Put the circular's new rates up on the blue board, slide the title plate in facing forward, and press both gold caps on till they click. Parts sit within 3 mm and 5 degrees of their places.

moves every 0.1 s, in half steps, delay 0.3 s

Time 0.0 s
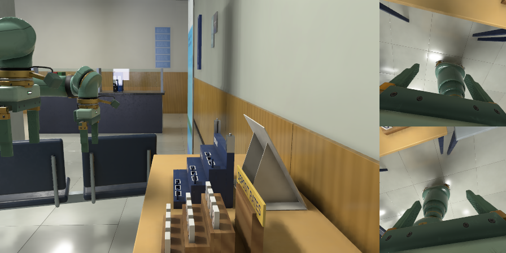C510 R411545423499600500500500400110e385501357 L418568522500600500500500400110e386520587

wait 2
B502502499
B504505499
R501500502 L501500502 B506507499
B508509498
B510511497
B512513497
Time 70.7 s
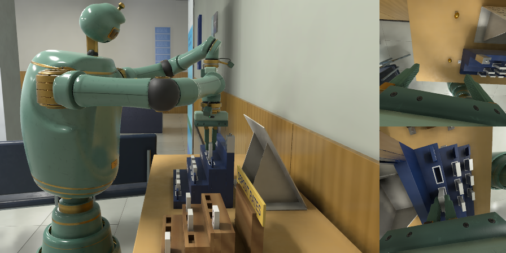C510 R518572533499600500400499497011e482518471 L524535623500600501486501401110e473504668

R497494499
R497490499
hold
hold
R500498500
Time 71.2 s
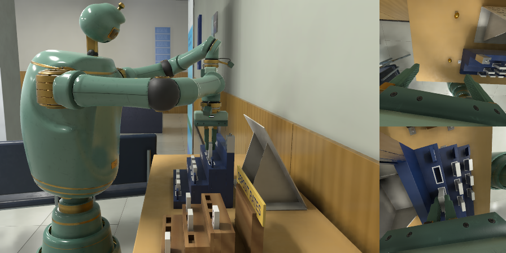C510 R518571533500600500400500497011e481518471 L524535623500600501486501401110e473504668

hold
hold
R497498499
hold
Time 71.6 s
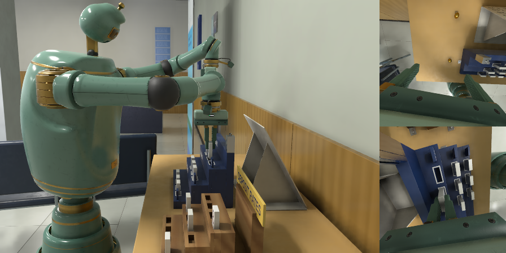C510 R518571533500600500400500497011e481518471 L524535623500600501486501401110e473504668

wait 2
R497502504
R497502506500498500500
R497502504
R498502501
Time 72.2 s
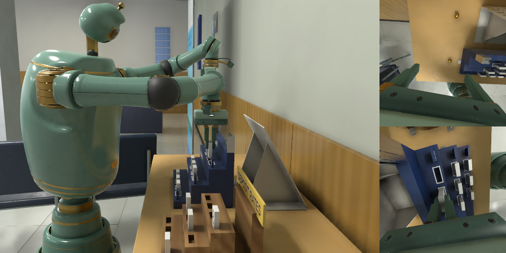C510 R518571533500600500400500497011e482518471 L524535623500600501486501401110e473504668

R500506500
R500508500
R498508501
R498508501
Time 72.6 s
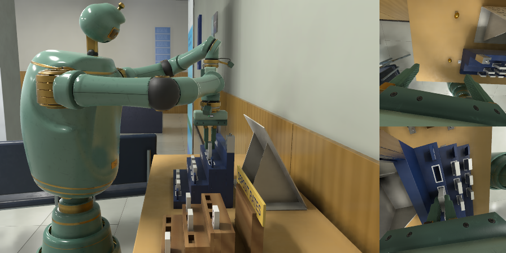C510 R517572534500600500400500496011e482518471 L524535623500600501486501401110e473504668

R499508498
R499508498
R497508499
R498508501
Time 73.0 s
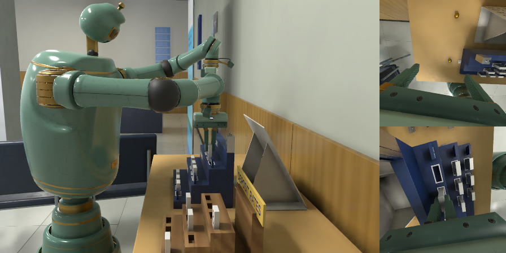C510 R518574534500600500400500496011e482519471 L524535623500600501486501401110e473504668

hold
hold
R499500498500500500519
hold
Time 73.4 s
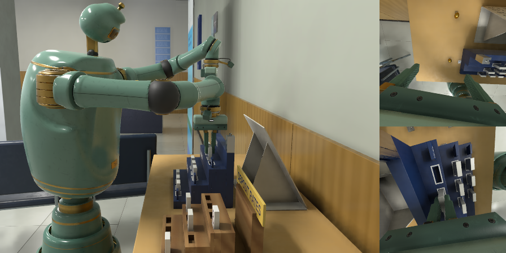C510 R518576534500600500400500496011e482520471 L524535623500600501486501401110e473504668

hold
hold
R498496501
R498476501
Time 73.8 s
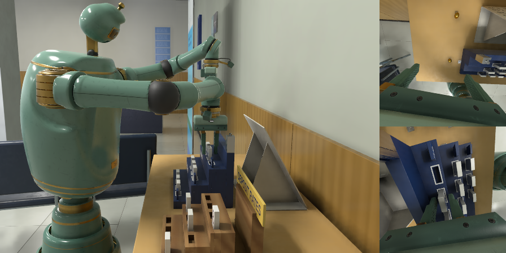C510 R518576534500600500400500496030e482520471 L524535623500600501486501401110e473504668

R497456495
R493450465
R487456434
R483482411
R479508400
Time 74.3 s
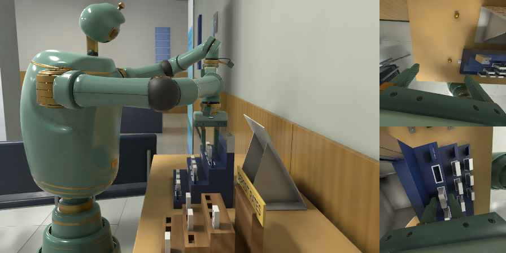C510 R517570533500600500400500496030e481516468 L524535623500600501486500401110e473504668

R478520393e458516414
R480522392e450518416
R478522393
R477522392
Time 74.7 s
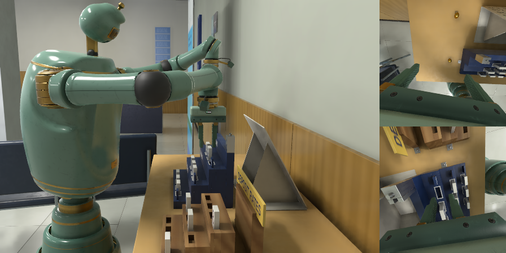C510 R513567513500600500400500496030e473515450 L524535623499600501486500401110e473504668

R478522393
R481522394
R481522394
R479520395
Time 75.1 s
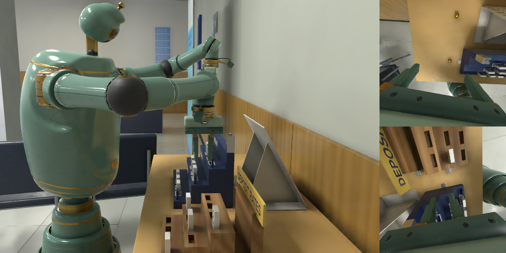C510 R509572490500600500400500496030e459518433 L524535623500600501486500401110e473504668

R478520393
R479522395
R481530399
R482540409
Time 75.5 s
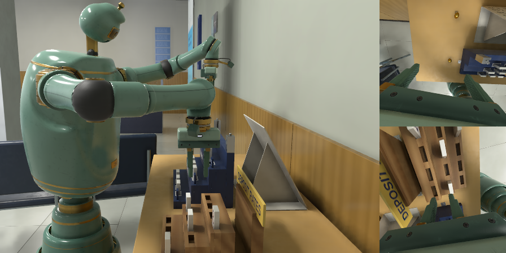C510 R504577466499600501400499496030e444518422 L524535623500600501486500401110e473504668

R489556442
R495566473
R498554492
R499532498497500499500
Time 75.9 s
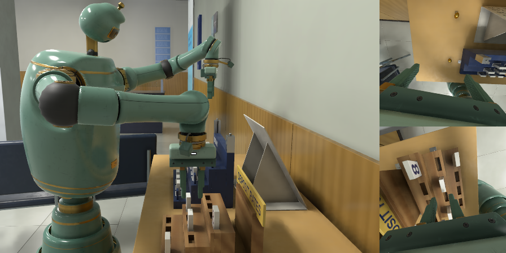C510 R500585446499600501400499496030e434521418 L524535623500600501486500401110e473504668

R500514500
hold
hold
hold
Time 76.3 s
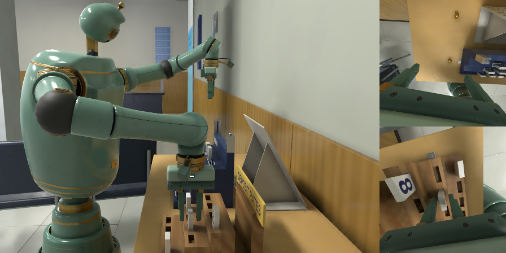C510 R499595444499600500400499496030e434524418 L524535623500600501486501401110e473504668

hold
R498500501500500500470
hold
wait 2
R500488500
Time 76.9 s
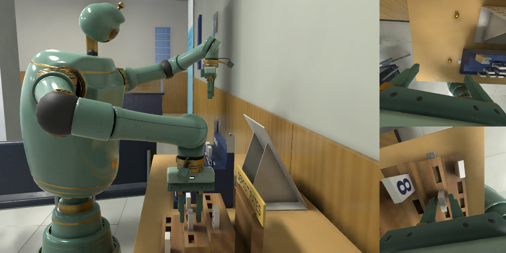C510 R499595444499600499400499496011e434524418 L524535623500600501486501401110e473504668

R500466500
R501446515
R506432540
R513430566
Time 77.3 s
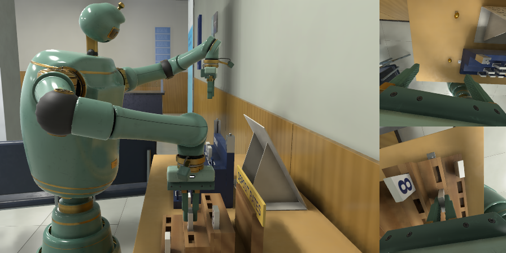C510 R500592444499600499400499496011e434523418 L524535623500600501486501401110e473504668

R518436583
R521446589
R520448591
R518448591
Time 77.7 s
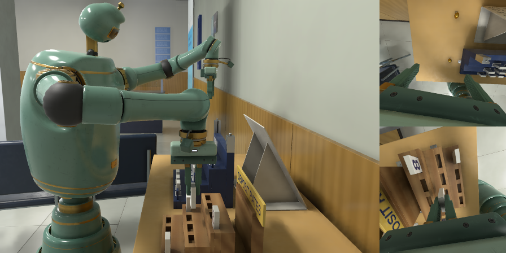C510 R503578457499600499400499496011e441518421 L524535623500600501486501401110e473504668

R518448591
R520448591
R520448591
R520448591502500499500
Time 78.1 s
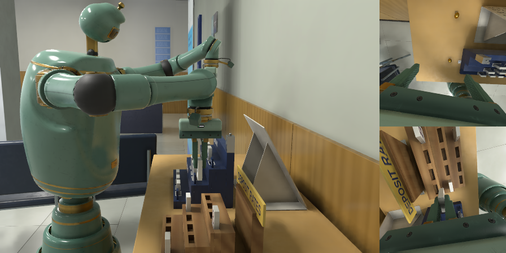C510 R507567477499600499400499496011e454514429 L524535623500600501486501401110e473504668

R520448591
R519456594
R520472599
R520504591
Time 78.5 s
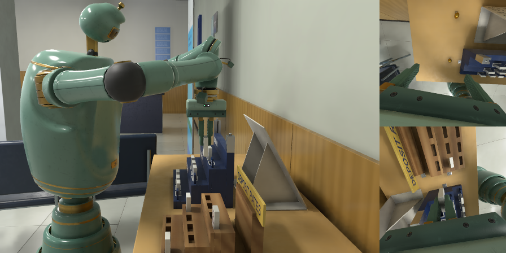C510 R513555497499600499400499496011e466508442 L524535623500600501486501401110e473504668

R519544576
R512570551
R505576527
R501564511e505548504
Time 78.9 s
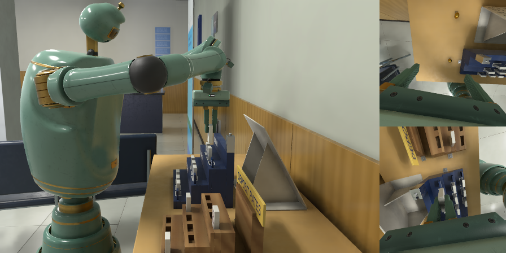C510 R517556516499600499400499496011e476507458 L524535623500600501486501401110e473504668

R500542500e502536499
R499522498
R499508498
hold
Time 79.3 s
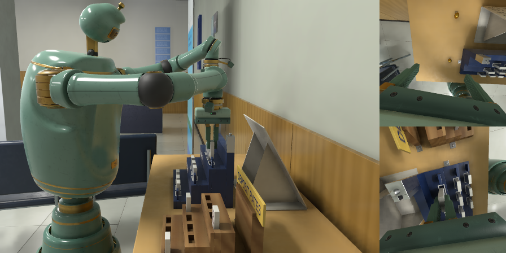C510 R518569520500600499400499496011e478517460 L524535623500600501486501401110e473504668

hold
hold
R498500501
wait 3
R500502500
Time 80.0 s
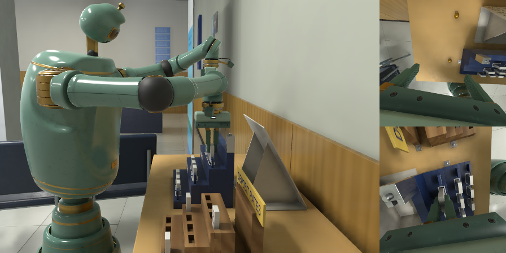C510 R518571520500600499400500496011e478518460 L524535623500600501486501401110e473504668

R500506500500502500500
R498508501
R498508501
R500508500502500499500
R500508500
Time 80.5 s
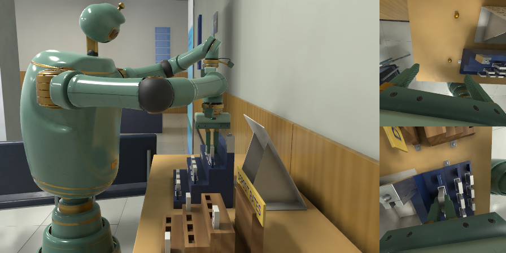C510 R518572520499600499400499497011e478518460 L524535623500600501486501401110e473504668

R500508500
R497508499
R497508499
R500508500
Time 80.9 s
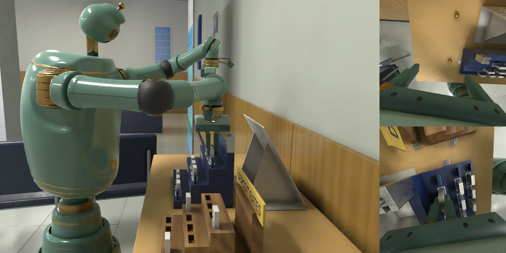C510 R518574520500600500400500497011e478520460 L524535623500600501486501401110e473504668

R500506500
hold
hold
R500502500500500500519
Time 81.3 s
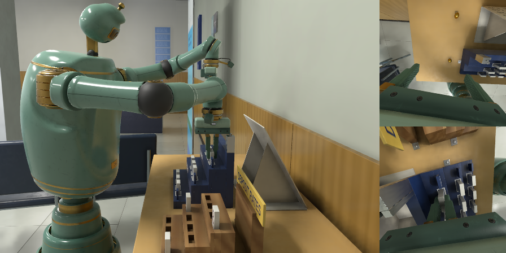C510 R518576520500600500400500497011e478521460 L524535623500600501486501401110e473504668

hold
hold
R497498499
R497486499
R498468501
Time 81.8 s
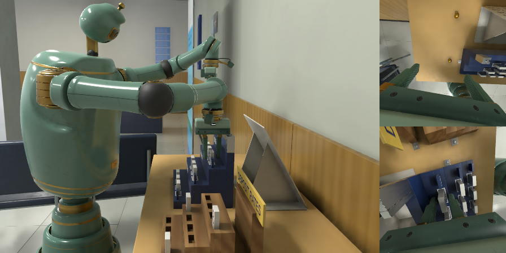C510 R518576520500600500400500497030e478521460 L525535623499600501486501401110e473504668

R501444497
R500420491
R504410475
R510414456
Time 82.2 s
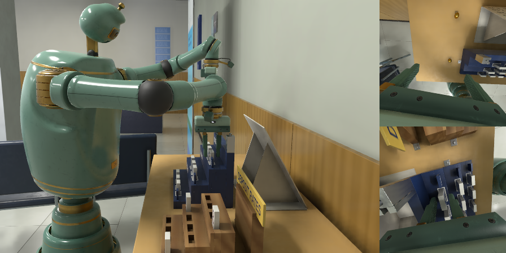C510 R518572520500600500400500497030e478517460 L524535623500600501486501401110e473504668

R517434436
R523462417
R526488406
R527506403
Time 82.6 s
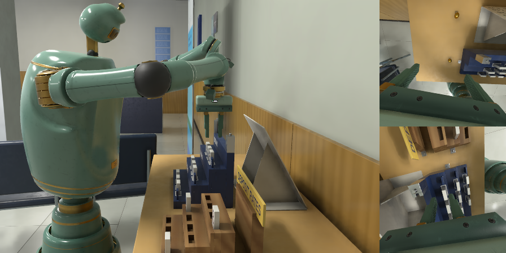C510 R520553513500600500400500497030e475505455 L524535623500600501486500401110e473504668

R527516403e481510465
R528520405e480516468
R526522406
R525524404
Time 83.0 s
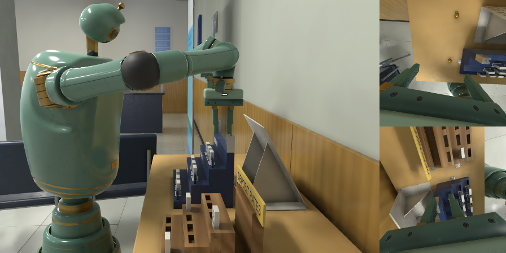C510 R526552492500600500400500497030e469505446 L524535623500600501486500401110e473504668

R527526403
R528526405
R523538417
R519558430
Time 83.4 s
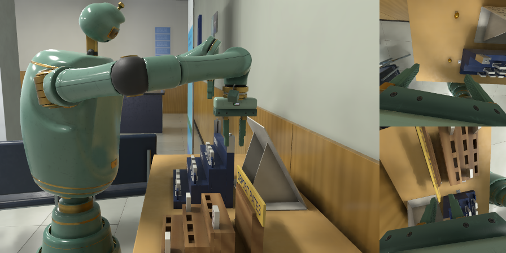C510 R531557471499600500400499497030e466507441 L524535623500600501486501401110e473504668

R514570454
R506572478
R503556496
R500538500
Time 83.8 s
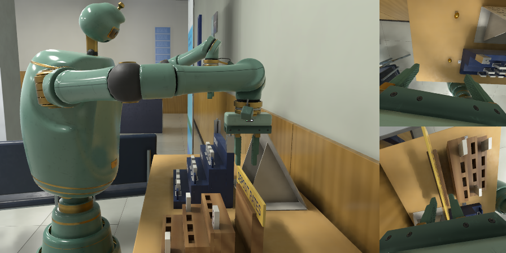C510 R536567454499600500400499497030e465513440 L524535623500600501486501401110e473504668

R498518501
R498508501
hold
R500500500500498500500
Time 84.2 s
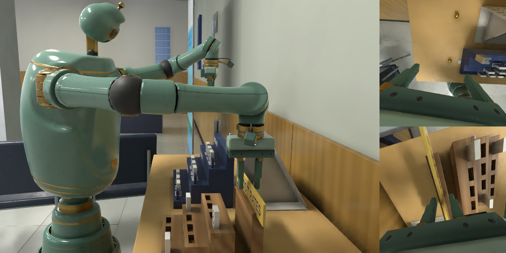C510 R537578453500600500400500497030e466518440 L524535623500600501486501401110e473504668

R500498500
hold
hold
hold
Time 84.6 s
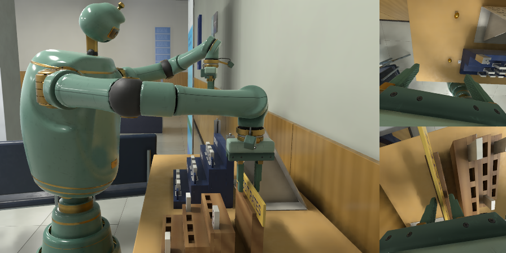C510 R537579453500600500400500496030e466518440 L524535623500600501486501401110e473504668

R498498501500500500470
hold
hold
hold
R500488500
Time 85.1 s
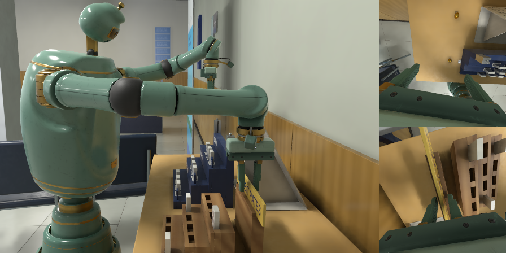C510 R537579453500600500400500496005e466518440 L524535623500600501486501401110e473504668

R500468500
R497438504
R496410509
R495396521
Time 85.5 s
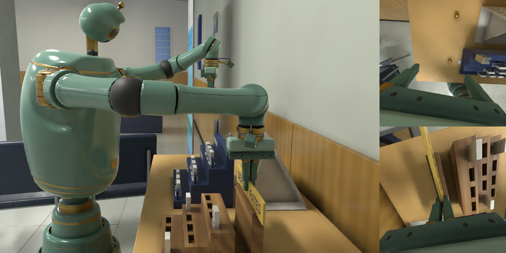C510 R537576453499600500400499496005e466516440 L525535623499600501486501401110e473504668

R496398534
R494410551
R493422570
R492440586e515474531
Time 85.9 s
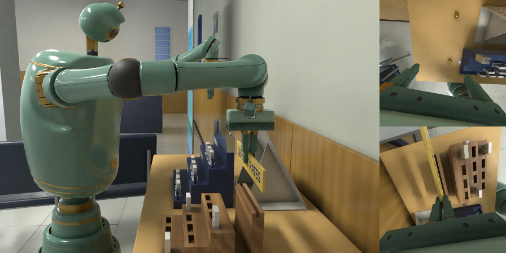C510 R536555457500600500400500496005e466505442 L524535623500600501486501401110e473504668

R489458597
R490476603
R489488606
R489496609
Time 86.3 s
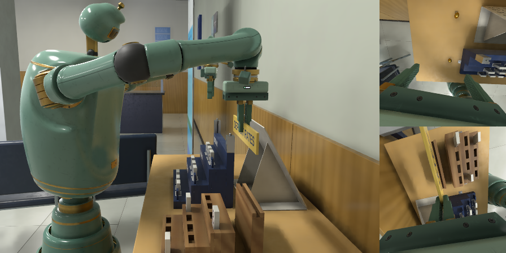C510 R535542475500600500400500496005e469498448 L524535623499600501486501401110e473504668

R489500609
R489502606
R490500608
R490498608500500500500
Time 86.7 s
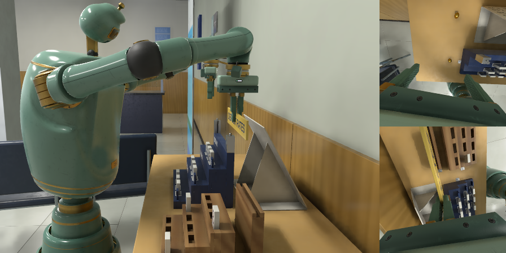C510 R533541498500600499400500496005e474497458 L524535623500600501486501401110e473504668

R488500607e522508574
R489502606
R489502606
R489506597
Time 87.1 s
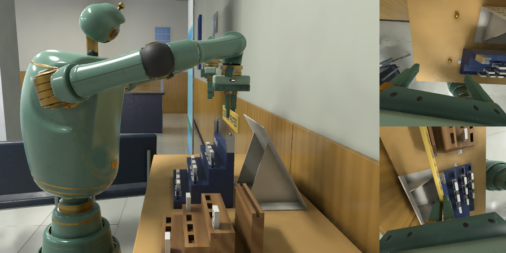C510 R532541522499600499400499497005e480498474 L524535623500600501486501401110e473504668

R491512580
R496518555
R497520524
R498516505
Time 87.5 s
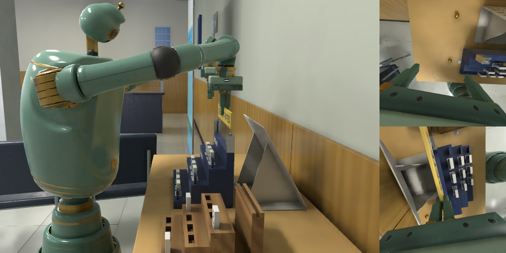C510 R530543543499600499400499496005e482499491 L524535623500600501486501401110e473504668

R499508498
hold
hold
hold
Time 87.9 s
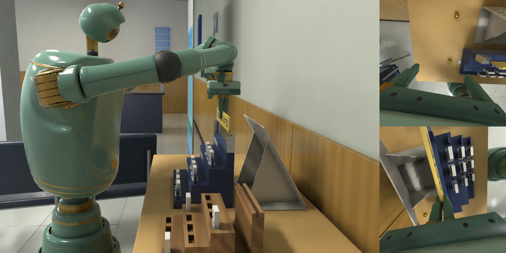C510 R530547546500600499400500496005e482501493 L525535623500600501486501401110e473504668

hold
R500502500
R502508499
R499510498
R499508498
R500508500
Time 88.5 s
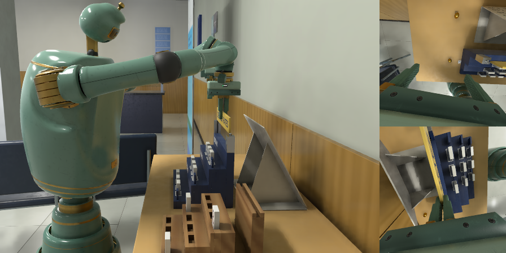C510 R530547546500600499400500496005e483502493 L524535623500600501486501401110e473504668

R498508501
R498506501
hold
R497498499
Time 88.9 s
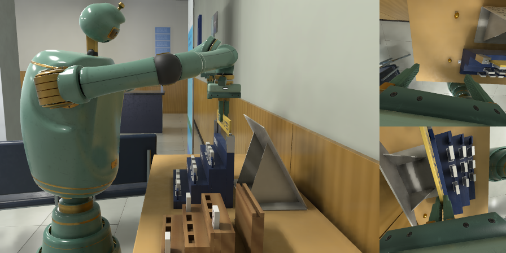C510 R530550546500600499400500496005e483503492 L524535623500600501486501401110e473504668

hold
R499498498
R500508500
R498520501
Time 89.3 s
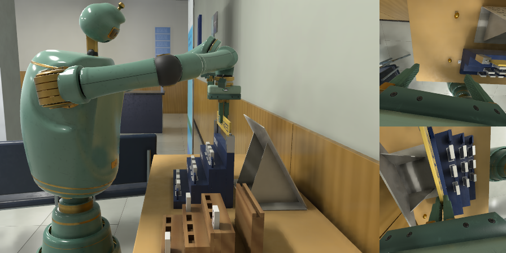C510 R530550546500600499400500496005e483503492 L524535623500600501486501401110e473504668

R497530499
R499534498
R499532498
R500526500
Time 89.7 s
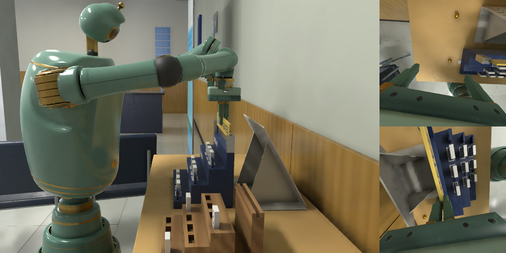C510 R530554546500600499400500496005e483506492 L524535623500600501486501401110e473504668

R500520500
R497512499
hold
R499506498499500503500
